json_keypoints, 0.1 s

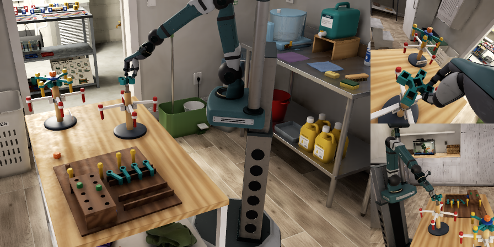R 545 20 287, 9 25 -96, 93 -36 0, 7, tips 16 31 124, 17 61 125, 6 45 63. Base. Camera -40 1785 978, 15 -88 -46, -98 -17 0
{"arm": {"points": [534.1, -11.0, 402.8, 532.7, 24.4, 287.4, 558.0, 14.7, 287.3], "thumb": [15.6, 30.9, 124.2], "index": [17.3, 60.9, 125.4], "middle": [6.3, 45.0, 62.9]}, "base": [0.0, 0.0, 0.000]}

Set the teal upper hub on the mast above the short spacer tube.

{"arm": {"points": [533.1, -12.1, 412.7, 535.0, 22.2, 297.3, 553.7, 15.1, 297.2], "thumb": [17.8, 51.8, 117.2], "index": [19.3, 40.7, 117.3], "middle": [6.3, 45.1, 62.8]}}
